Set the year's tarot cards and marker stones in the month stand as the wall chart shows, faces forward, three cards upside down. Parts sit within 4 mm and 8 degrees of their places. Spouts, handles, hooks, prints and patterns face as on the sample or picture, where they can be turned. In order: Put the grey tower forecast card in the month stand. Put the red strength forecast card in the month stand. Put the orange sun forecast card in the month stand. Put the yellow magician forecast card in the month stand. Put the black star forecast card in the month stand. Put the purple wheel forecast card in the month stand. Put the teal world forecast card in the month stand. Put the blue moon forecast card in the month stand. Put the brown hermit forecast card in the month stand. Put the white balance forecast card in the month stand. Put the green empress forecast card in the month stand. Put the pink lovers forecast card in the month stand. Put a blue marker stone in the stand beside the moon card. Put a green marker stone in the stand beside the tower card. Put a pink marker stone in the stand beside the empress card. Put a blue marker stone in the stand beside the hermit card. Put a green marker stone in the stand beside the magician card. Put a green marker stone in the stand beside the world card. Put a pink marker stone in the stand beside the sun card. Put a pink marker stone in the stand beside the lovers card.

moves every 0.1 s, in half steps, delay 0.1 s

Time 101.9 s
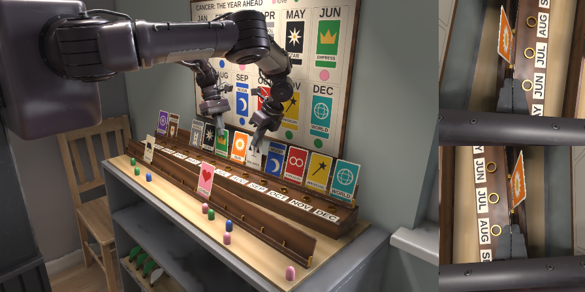C521 R527600500466591526572507569004e510511420 L501600527524590464428492431002e412513535

hold
R496496498 L494496499
R496488498 L494488499
R494476499502498500500 L496476498498498500500
R494456499 L494456499
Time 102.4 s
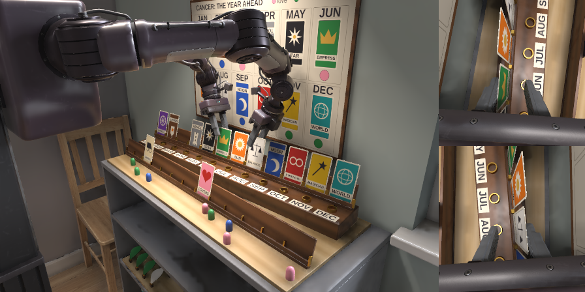C521 R527599500466590526572507569040e510510420 L501599527523590464428491431037e412512535

R493444491500500500500 L491444491
R485458457498500502500 L486462465498502502500
R479482424496500502500 L481490436496504504500
R477500406496500504500 L479508420495504507500
R477508400496500504500 L479514420495504507500
